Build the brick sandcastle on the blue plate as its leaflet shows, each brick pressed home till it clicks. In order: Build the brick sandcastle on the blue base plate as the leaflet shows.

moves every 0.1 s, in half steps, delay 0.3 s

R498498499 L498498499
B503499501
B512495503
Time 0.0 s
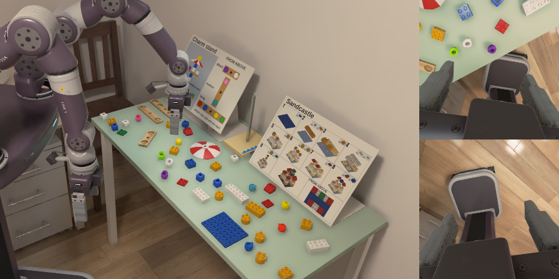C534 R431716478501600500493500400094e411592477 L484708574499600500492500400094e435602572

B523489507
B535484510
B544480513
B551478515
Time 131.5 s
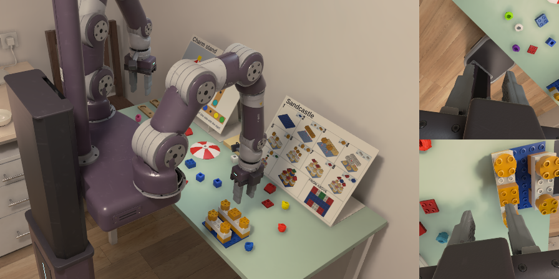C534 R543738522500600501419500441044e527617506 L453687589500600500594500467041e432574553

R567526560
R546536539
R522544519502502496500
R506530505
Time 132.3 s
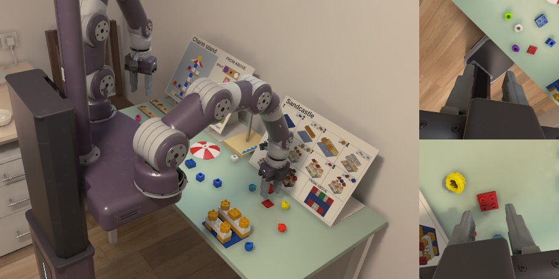C534 R569751545500600499417499445044e536641514 L453687589500600500594500467041e432574553

R499534497502496501500
R499542497
R498540499
R498532499
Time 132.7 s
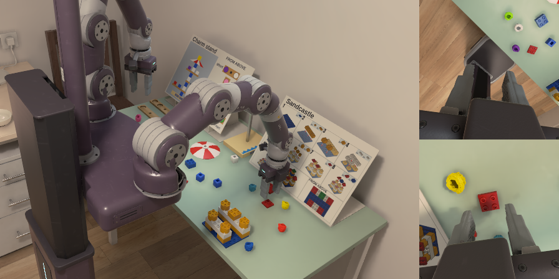C534 R569753545500600500417500444044e536643514 L453687589500600500594500467041e432574553

R498522499
hold
hold
R499498497
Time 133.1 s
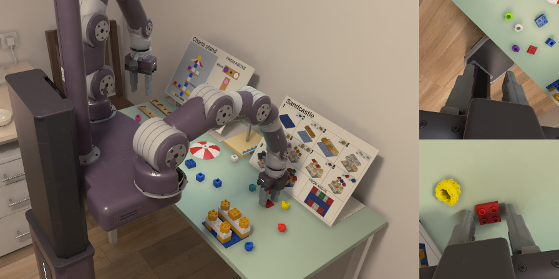C534 R569761545500600500418500443044e537651515 L453687589500600500594500467041e432574553

R499500497500500500460
R498498499500500500460
R498498499500500500460
R499498497500500500490
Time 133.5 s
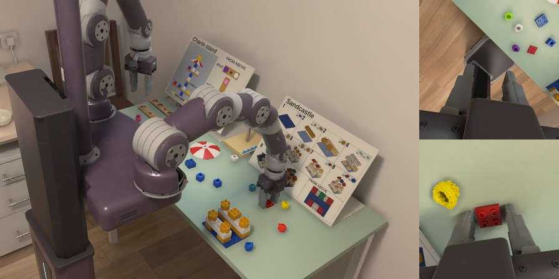C534 R569763545500600500418500443044e537652515 L453687589500600500594500467041e432574553

R499494497500500500490
R498472499500500500490
R500448500
R500430500
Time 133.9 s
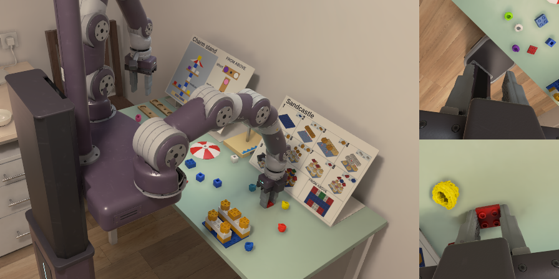C534 R569763545500600500418500443031e537652515 L453687589500600500594500467041e432574553

R498428499
R499454497
R499484497
hold
